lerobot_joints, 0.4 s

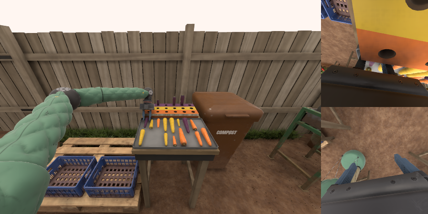R joints 35 126 -26 124 122 -85 13, 426 -606 294, 0 0 -100, 0 -100 0, 110. L joints 96 40 -106 79 -62 100 -134, 822 276 22, -49 -7 -87, 14 -99 0, 38. Torso joints 512. Base. Head 12 27. Camera 148 17 500, 87 19 -46, 21 -98 0
{"right_j1.pos": 34.6, "right_j2.pos": 126.1, "right_j3.pos": -26.2, "right_j4.pos": 123.6, "right_j5.pos": 121.7, "right_j6.pos": -84.6, "right_j7.pos": 13.4, "right_grip.pos": 100, "left_j1.pos": 96.1, "left_j2.pos": 40.1, "left_j3.pos": -105.8, "left_j4.pos": 79.3, "left_j5.pos": -62.4, "left_j6.pos": 99.7, "left_j7.pos": -134.2, "left_grip.pos": 35, "t1.pos": 511.6, "forward.pos": 0.0, "left.pos": 0.0, "turn_left.pos": 0.0, "pan.pos": 12.2, "tilt.pos": 27.1}

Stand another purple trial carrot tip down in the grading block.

{"right_j1.pos": 34.5, "right_j2.pos": 126.1, "right_j3.pos": -26.1, "right_j4.pos": 123.6, "right_j5.pos": 121.7, "right_j6.pos": -84.6, "right_j7.pos": 13.5, "right_grip.pos": 100, "left_j1.pos": 96.1, "left_j2.pos": 40.3, "left_j3.pos": -105.6, "left_j4.pos": 79.4, "left_j5.pos": -62.3, "left_j6.pos": 99.5, "left_j7.pos": -134.4, "left_grip.pos": 30, "t1.pos": 511.6, "forward.pos": 0.0, "left.pos": 0.0, "turn_left.pos": 0.0, "pan.pos": 12.1, "tilt.pos": 27.1}
